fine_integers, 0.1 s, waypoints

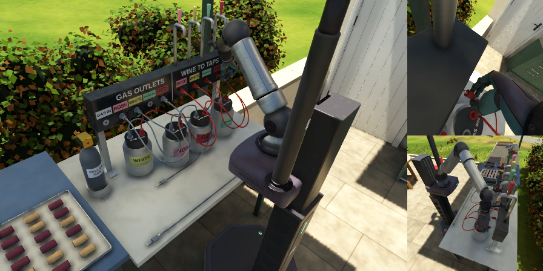R 596 -317 305, 12 16 -98, 2 -99 -16, 9, tips 12 36 123, 23 61 125, 6 58 124, -10 42 56, -22 41 51. Base. Camera -288 766 993, 53 -57 -62, -70 -71 5
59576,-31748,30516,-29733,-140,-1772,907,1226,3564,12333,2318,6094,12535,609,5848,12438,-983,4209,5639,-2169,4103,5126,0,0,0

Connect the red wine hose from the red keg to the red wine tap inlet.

61411,-31536,30702,-29728,-175,-1832,50,1832,6034,11287,2174,4630,12024,553,4798,11944,-994,4232,5630,-2089,4018,5209,47,-3,11
